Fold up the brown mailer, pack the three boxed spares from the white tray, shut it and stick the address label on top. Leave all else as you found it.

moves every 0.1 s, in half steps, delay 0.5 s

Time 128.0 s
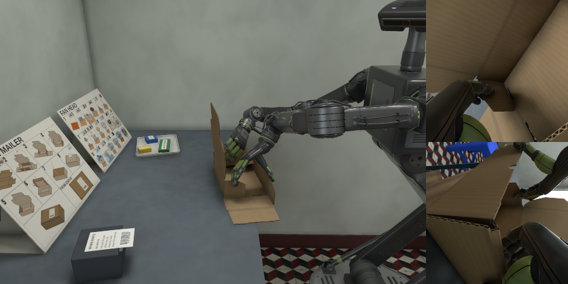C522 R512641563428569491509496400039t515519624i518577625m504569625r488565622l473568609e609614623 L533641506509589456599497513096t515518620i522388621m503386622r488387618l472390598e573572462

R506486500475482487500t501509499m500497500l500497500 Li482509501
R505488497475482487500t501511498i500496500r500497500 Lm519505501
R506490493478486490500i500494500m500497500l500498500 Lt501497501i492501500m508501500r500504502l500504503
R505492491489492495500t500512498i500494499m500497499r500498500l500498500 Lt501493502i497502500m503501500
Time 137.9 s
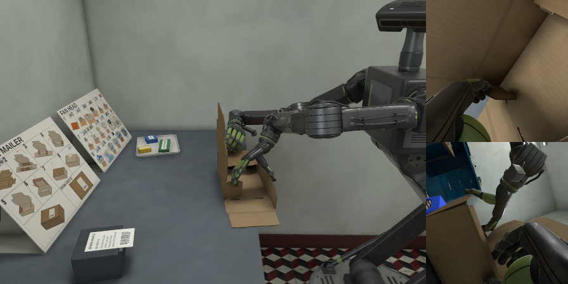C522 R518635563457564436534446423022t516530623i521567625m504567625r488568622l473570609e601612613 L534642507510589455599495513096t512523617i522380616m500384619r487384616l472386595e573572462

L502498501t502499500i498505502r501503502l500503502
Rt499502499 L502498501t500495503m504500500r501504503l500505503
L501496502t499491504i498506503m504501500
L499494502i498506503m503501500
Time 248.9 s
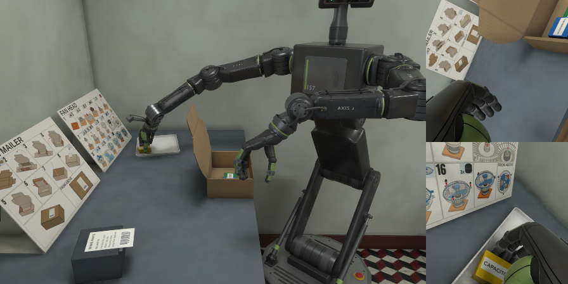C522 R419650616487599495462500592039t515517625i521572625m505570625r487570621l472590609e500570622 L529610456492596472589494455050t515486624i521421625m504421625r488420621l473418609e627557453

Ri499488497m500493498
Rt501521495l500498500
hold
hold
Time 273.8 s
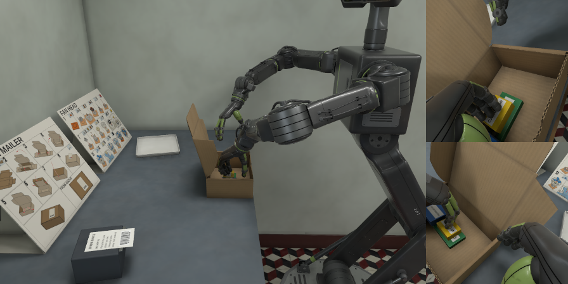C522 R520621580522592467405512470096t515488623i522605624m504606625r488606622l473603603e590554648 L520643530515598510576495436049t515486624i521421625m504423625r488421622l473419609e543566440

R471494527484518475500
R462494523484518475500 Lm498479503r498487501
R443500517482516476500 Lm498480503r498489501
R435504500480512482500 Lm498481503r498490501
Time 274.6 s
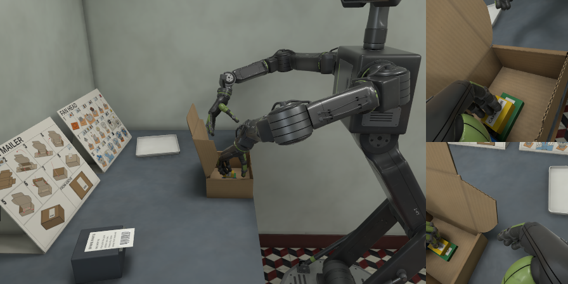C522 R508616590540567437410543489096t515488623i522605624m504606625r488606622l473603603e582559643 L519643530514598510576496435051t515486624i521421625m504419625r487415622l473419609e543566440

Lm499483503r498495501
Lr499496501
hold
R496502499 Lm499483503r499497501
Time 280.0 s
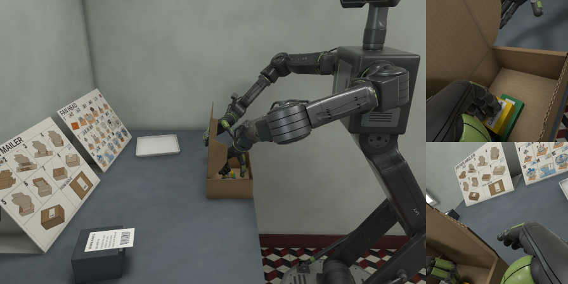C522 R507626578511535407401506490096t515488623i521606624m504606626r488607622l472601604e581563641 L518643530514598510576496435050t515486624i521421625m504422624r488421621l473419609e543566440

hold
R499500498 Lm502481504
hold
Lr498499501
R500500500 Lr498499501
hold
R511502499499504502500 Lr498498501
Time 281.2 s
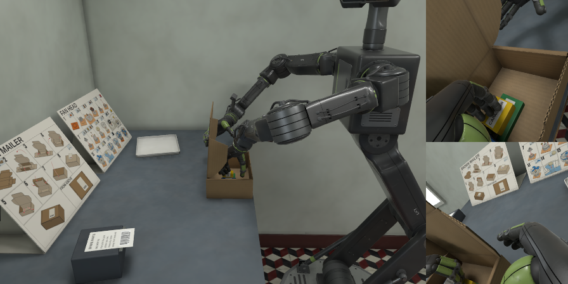C522 R508626578511534407401505490096t515488623i521606624m504606626r488607622l472601604e582563642 L518643530514598510576496435050t515486624i521421625m504421624r487421621l473419609e543566440

R529494465522512504500 Lr499497501
R520494466518504503500i500494502 Lm500482504
R510492472514502502500i501493503 Lr499497502
R506492473512502503500i501492503
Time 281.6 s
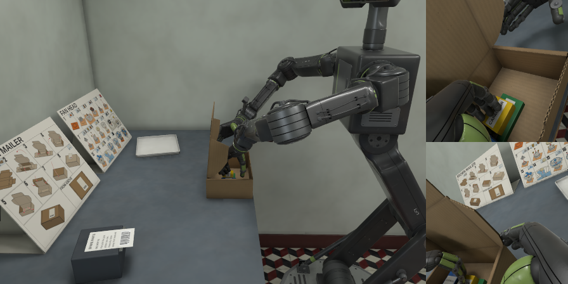C522 R518629574493536407400499507096t515488623i521609623m504606626r488607622l472601604e597570649 L518643530514598510576496436050t515486624i521421625m505421624r487421621l473419609e543566440

R504494478512504503500 Lr500497502
R502492480512504503500i502493503
R498494485508504502500 Lm500483504
hold
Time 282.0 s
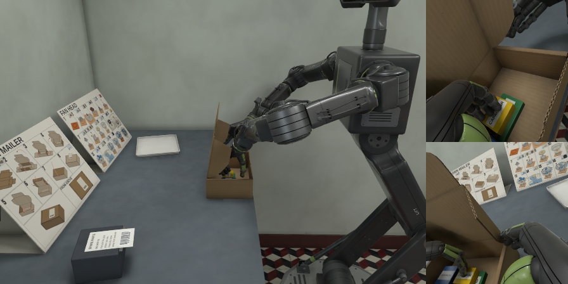C522 R523628569487547413401496513096t515488623i520609623m504606626r488607622l472601604e610582650 L518643530514598510576496436050t515486624i521421625m504421624r487421621l473419609e543566440

R495500495500500500500i502498501 Lr500497501
Ri502500500 Lm499484504
Ri502501500
Ri501501500
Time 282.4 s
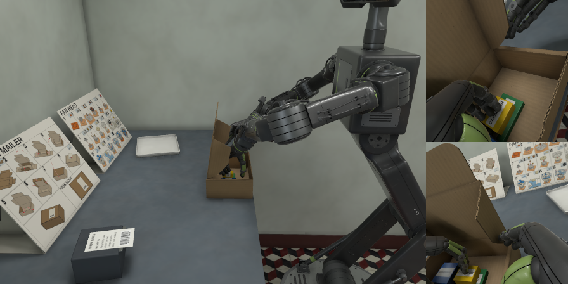C522 R524626565482555419402492516096t515488623i520603625m504606626r488607622l472602604e616594646 L518643530514599510576496436050t515486624i521421625m505420625r487420622l473419609e543566440

Ri501501500 Lr501497501
Lm499484504
R495500495502500501500i500501500
R491492479512504503500
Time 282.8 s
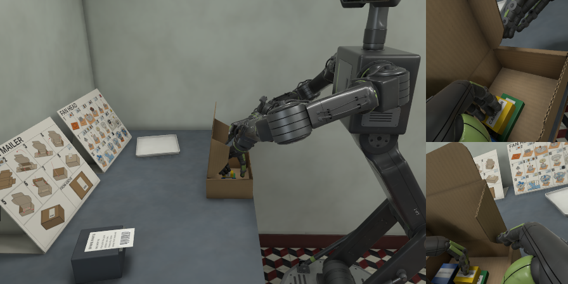C522 R524626565482555419402492517096t515488623i521603625m504606626r488607622l472602604e616594646 L518643530514598510576496436050t515486624i521421625m505420625r487420622l473419609e543566440

R487484465520508504500 Lm498485504
R482480460521510506500 Lr501496501
R478480460520510510500i501501500
R474486461516510511500
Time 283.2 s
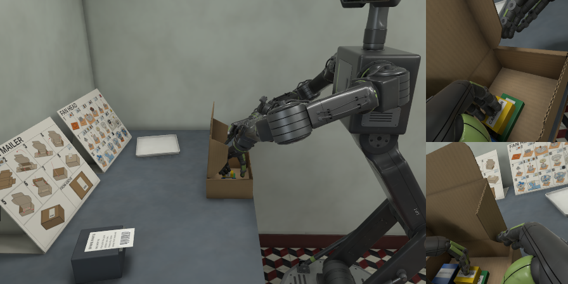C522 R524626565482555419402492517096t515488623i522605625m504606626r488607622l472602604e617595645 L518643530514598510576496436050t515486624i521421625m505420625r487420622l473419609e543566440

R468490466512510510500i502502499
R463494471508510509500i502502499e471530456
R458496478504506507500
R455498489502500501500i501503499 Lm499486504r500498501
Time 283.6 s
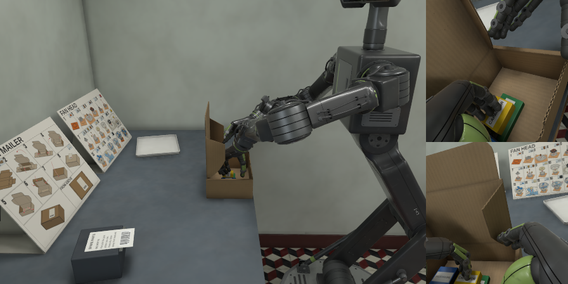C522 R521623558474565428403486522096t515488623i520604625m504606626r488607622l472602604e614606636 L518643530514598510576496436050t515486624i521421625m504420625r487420622l473419609e543566440

R457496498499496496500
R470498502499496496500
hold
Ri499500500m501501499 Lm499487504
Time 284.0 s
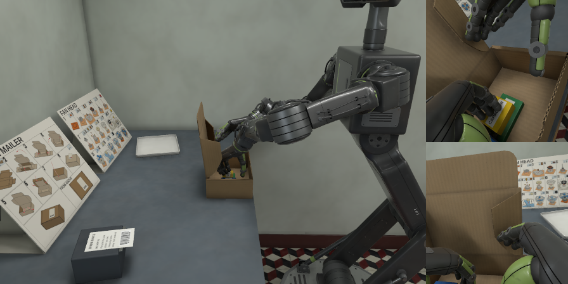C522 R514622552465568436407477527096t515488623i521604624m504606626r488607622l472602604e608613626 L518643530514598511576496435050t515486624i521421625m504420625r488419622l473419609e543566440

Rm501502499
Ri499499500r500502499
Rm500501500 Lr500499501
hold
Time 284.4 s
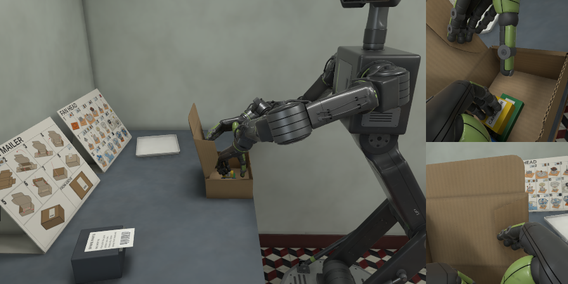C522 R508621551467569435406479526096t515488623i522607624m504605626r487606622l472602604e602611626 L518643530514598511576496435050t515486624i521421625m504420625r488419622l473419609e543566440

hold
R533508495512496508500r500502500 Lr499499500
R567512490524492517500m499501500 Lm499488505
R574506490528494520500i500499501
R564496493527498522500r500499500
R549484497525504522500i500500501
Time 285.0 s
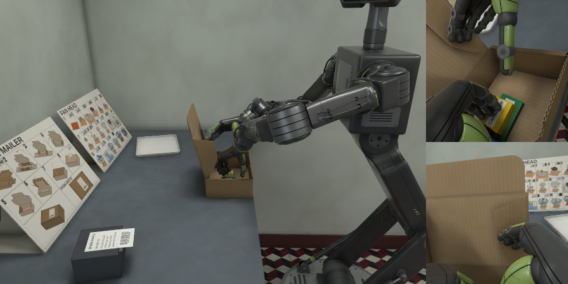C522 R508621551467569435406479526096t515488623i521606624m504606625r488606621l472602604e603611626 L518643530514598511576496435050t515486624i521421625m504420625r488420622l473419609e543566440

R531474500523508523500m501500500e528514489
R516466502523508523500
R503460503524508526500l500502499 Lr499499501
R487452502524504526500
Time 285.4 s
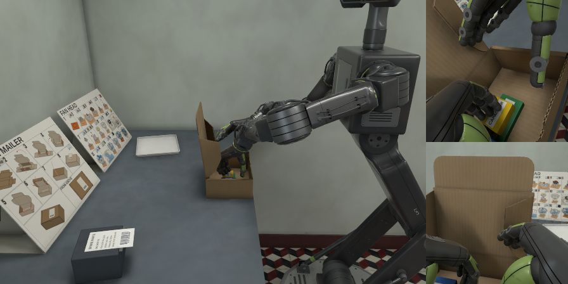C522 R522622550458575448410461517096t515488623i521606624m503607625r487608621l472602603e614614627 L518643530514598511576496435050t515486624i521421625m504421625r488420621l473419609e543566440

R474448503524500526500 Lm500487505
R463446504524498526500
R460446503522498525500
R457446504522498525500e457484504
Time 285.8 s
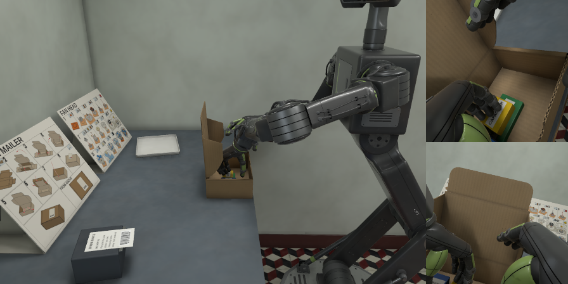C522 R527616551444574463418444514096t515488623i521604625m504607625r487607621l472602603e618617624 L518643530514598511576496435050t515486624i521421625m504421625r488420621l473419609e543566440

R453446503521498527500e457480506
R438450505515498529500
R422458503508498529500
R410480503502500523500 Lm501487504
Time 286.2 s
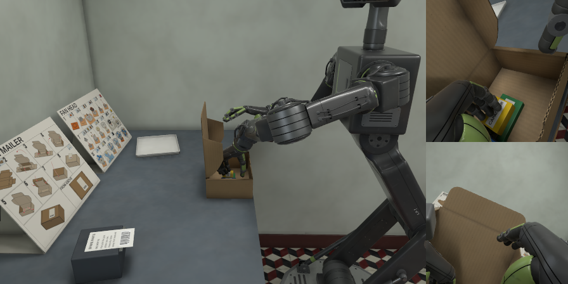C522 R521604552429567476431428502096t515488623i521604625m504607625r487607621l472604602e611616623 L518643530514598511576496435050t515486624i521421625m504421625r488420622l473419609e543566440

R410498503497500518500e469512462
R441506504497500512500e482508474
Re496504491
Lr499498500
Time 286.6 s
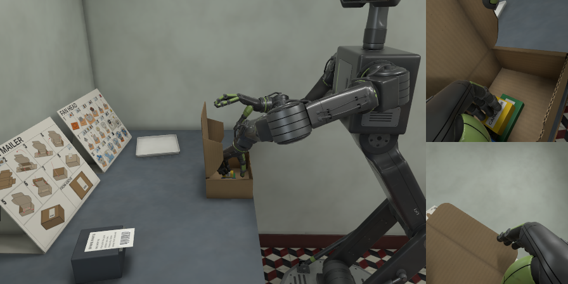C522 R509592553417553483448415491096t515488623i521604625m504607625r487607621l472604602e602613622 L518643530514598511576496435050t515486624i521421625m504421625r488420622l473419609e543566440

hold
hold
Lm500487505
Lr499499501
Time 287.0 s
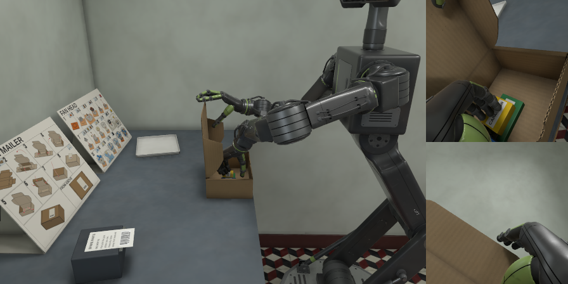C522 R494590554411543483458410491096t515488623i521604625m504607625r487607621l472604602e598615617 L518643530514598511576496435050t515486624i521421625m504421625r488420622l473419609e543566440

R497500503 Lm499487505
hold
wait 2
R489512501499500502500
R480522503499500504500
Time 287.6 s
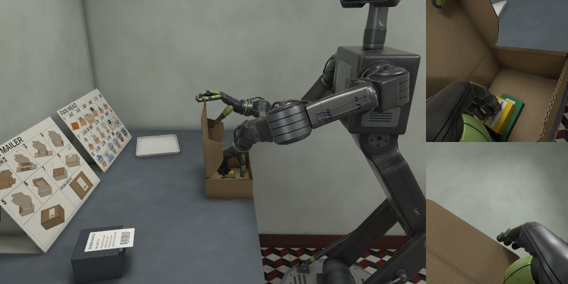C522 R494590554411543483458410492096t515488623i521604625m504607625r487607621l472604602e598615617 L518643530514598511576496435050t515486624i521421625m505421625r488420621l473419609e543566440

R479524502498500508500
R483520501497500512500 Lm499486504
R487520501496500515500
R491520502497502518500e536542425 Lr499500500
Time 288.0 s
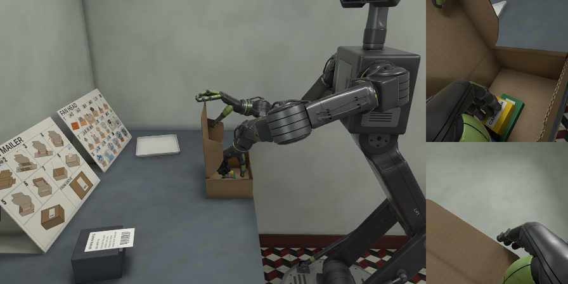C522 R494590554411543483458410492096t515488623i521604625m504607625r487607621l472604602e598615616 L518643530514598511576496435050t515486624i521421625m504421625r487420622l473419609e543566440

R492522500498502516500e528530437
R490524499498500514500i500495502e509512476
R490524499496500515500i500493503 Lm499488504
R494518500496500520500t500501500i500492503 Lm499488505
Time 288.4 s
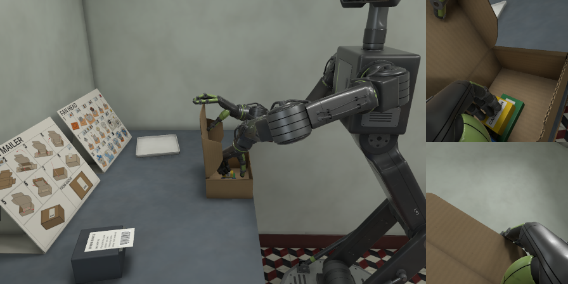C522 R490594554408535482465406493096t515487623i521608623m504607625r487607621l472604602e602622606 L518643530514598511576496435050t515486624i521421625m504421625r487420622l473419609e543566440

R504518499498500516500i499491503 Lr500502501
R523516498i499490503m499498500r500498501 Lm499489505
R536514498501498498500
R542514497t501502501i499491503m500496501r500497501l500497502
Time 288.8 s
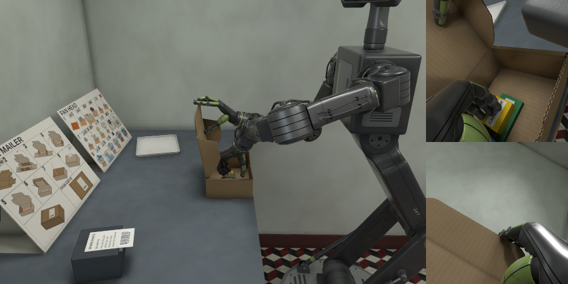C522 R489596554404523482477403496096t515487623i521611622m504607625r487608621l472604602e604625600 L518643530514598511576496435050t515486624i521421625m504420625r487419621l473419609e543566440

R542522497500500492500t500509502i500489504m500494501r501496501
R538532498502500486500t500516503i500485505m500492501r501494501
R532544499504500480500t500517503m500490502r501494502e558518477 Lr501502500
R523556500503498476500t500491498i499490504m500494501r500494502l500503498e559518469
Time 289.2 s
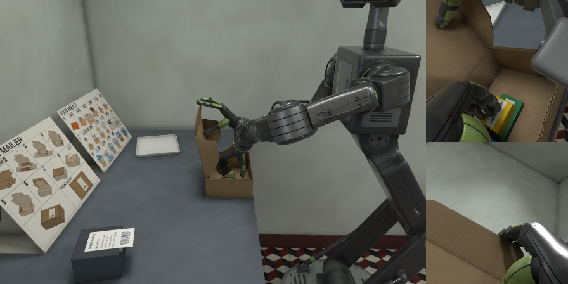C522 R493596553403515482486401497096t514488623i521612622m504610624r487610621l472604602e606624605 L518643530514598511576496435050t515486624i521421625m504421625r487420622l473419609e543566440

R513570499502498478500i499487505m500492502r500492503l500504498e545512480 Lm500489504
R502582499i498482508m500488503r500488504
R511552499500500492500i499481507m501489503r501488504l500502499 Lr500499500
R544502498i499486505m501493502
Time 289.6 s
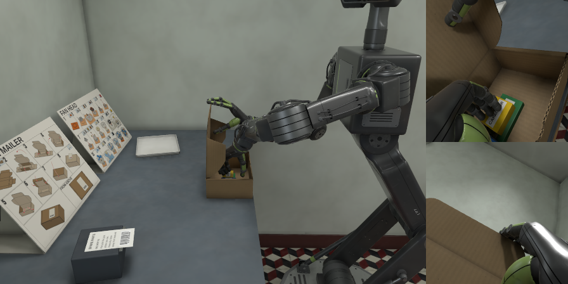C522 R503597553403519483481402496096t515500625i522615620m504612624r487612619l472602604e617627602 L518643530514598511576496435050t515486624i521421625m504420625r487419622l473419609e543566440

R561470497500500494500r500499500e568508474 Lm499488505r499496500
R545460496498500491500m500499500r500504499e543504479
R523460498496500491500i500498500m500504499 Lr499496500
R513462498496500486500i500501500 Lr499497500
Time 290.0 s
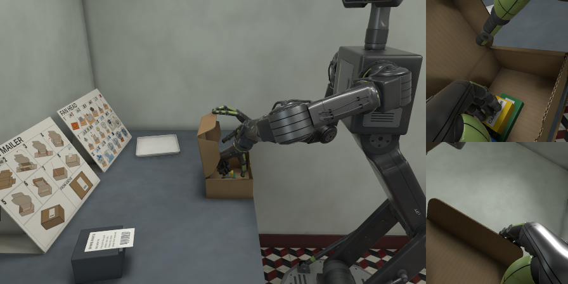C522 R507608553406529482471404494096t515489623i521607623m504607625r487606622l472605602e624628602 L518643530514598511576496435050t515486624i521421625m504421625r488423622l473419609e543566440

R502458499493500479500i500503499m500504499
R492450498491498473500i500505498
R487448496490498468500i501506498 Lm498489505
R487448494493498467500 Lr500499501
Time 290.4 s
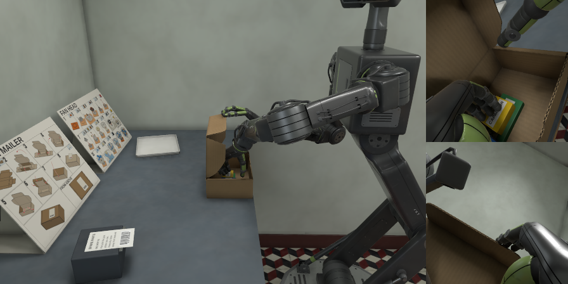C522 R518602552408534482467406495096t515488623i520598627m504602626r487605622l472605602e632629600 L518643530514598511576496435050t515486624i521421625m504420625r488420621l473419609e543566440

R487446494493498467500
R487446496492498469500i500501500
R491464495493500479500 Lr501499501
hold
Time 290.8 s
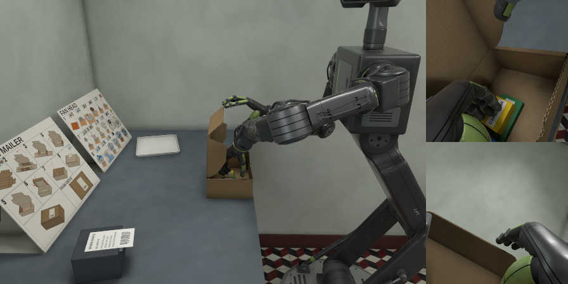C522 R518592551414547480452412500096t515488623i520601625m504606625r488606622l472605602e616623613 L518643530515598511576496435050t515486624i521421625m504421625r487419621l473419609e543566440

hold
R498500501500500500500
hold
R496500501501498498500t500503501i500497501m500496500r500497500l500497502 L513538491t500503500i500497500m498484504r500496500l500496500
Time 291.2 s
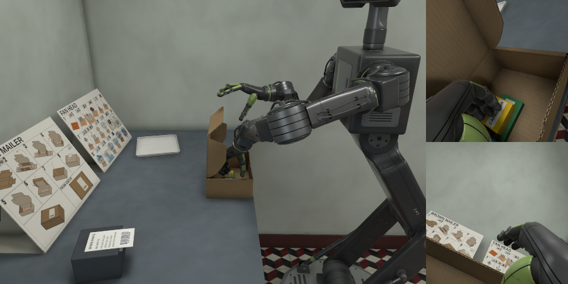C522 R516581550427564476433426505096t515488623i521606624m504606625r488606622l472605602e598617612 L518643530514598511576496435050t515486624i521421625m504421625r487420622l473419609e543566440

R476494491499492489500t500511501i500488501m500488500r500488500l500491505 L519506491489494488500t500510500i500490500m498476502r500489500l500493500
R452486478500484479500t500511501m500488500 L527466493484488491500m498474502r501487500
R441482473499478475500t500512500i500489500m500488500r500489500l500491504 L527432493485488496500m499479500r500493500
R442480471499476473500t500507501i500498500m500498500 L529412487485488500500m501501499r500500499
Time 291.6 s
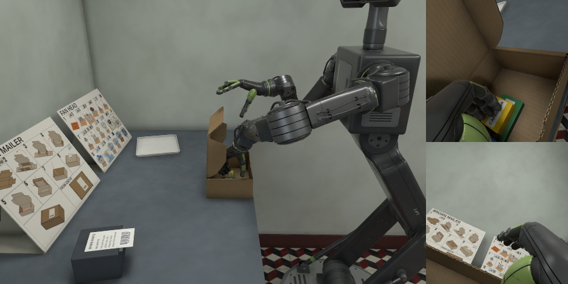C522 R517581550428565475432427505096t515488623i521606624m504606625r488606622l472605602e597617612 L518643530514598511576496435050t515486624i521421625m504421625r488420622l473419609e543566440

R446476470499476473500t500503500i500498500m500498500r500498500l500499500 L541428460491492504500m502512498l500499500e511452468
R449476469499478473500t500510500i500495500m500497500r500498500l500499501 L549454431498500506500m501514498r500502500e532468430
R449490473498482470500t500500499i500499500m500498500e460470489 L547472414503504505500l500498500e551482408
R454506479497486468500t500510500i500495500m500496500e454456481 L543480408505504504500l500498499e565490402
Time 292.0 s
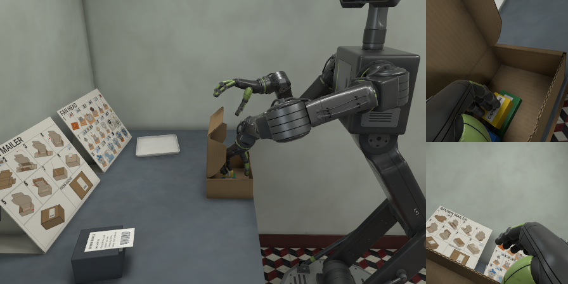C522 R510580546438572469424435499081t515498624i521594626m504595625r488595622l472597606e585610612 L522638529516599505579490440074t514494624i521412625m502398627r488408622l473412609e542561440

R460518487497492468500t500496500i500501500m500499500 L524480407506508500500
R470538498499496466500t500497500 L505484404506514493500
R474544503497498466500 L487480405509520490500l499497499
R477544506497502466500 L479478407509520490500
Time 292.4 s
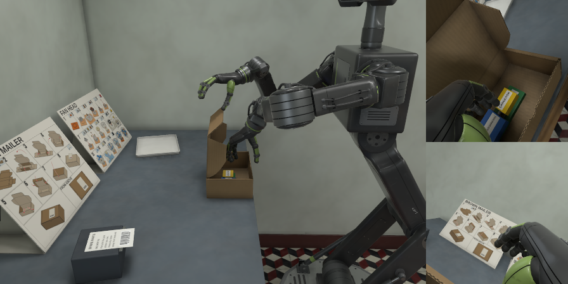C522 R498576540461583460413452485067t515507625i521589626m504590625r488591622l472593608e571598608 L530625518513599501582490443071t515496624i521411625m504408625r488410621l473410609e549554427

R510536503504502480500 L474478407509520490500
R548526499511502499500 L476480410512522489500
R568524496516502509500 L486484440509516492500
R570524495518502509500
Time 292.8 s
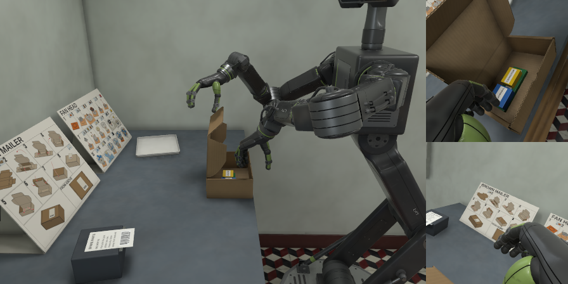C522 R490583537486589457405476480068t515506625i521589626m504589625r488590622l472592608e565591604 L534621497515599506577492436070t515496624i521411625m504410625r488410622l474412609e568551406

R568528496516502509500
R563532497516502511500 L501500504
R561536497514502510500 L472502517500504500500
R559540496512502508500 L437504532500512500500
